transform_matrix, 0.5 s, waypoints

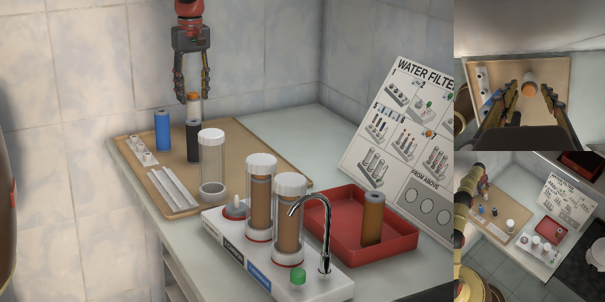R 622 556 926, 0 0 -100, 99 16 0, 53. Base. Camera 329 -956 1471, 22 88 -42, 97 -25 -1
matrix: -0.156 0.988 -0.001 0.622 0.988 0.156 -0.001 0.556 -0.001 -0.001 -1.000 0.926; gripper: 0.053
base: 0.000 0.000 0.000

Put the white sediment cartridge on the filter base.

matrix: -0.156 0.988 0.001 0.623 0.988 0.156 0.001 0.556 0.001 0.001 -1.000 0.906
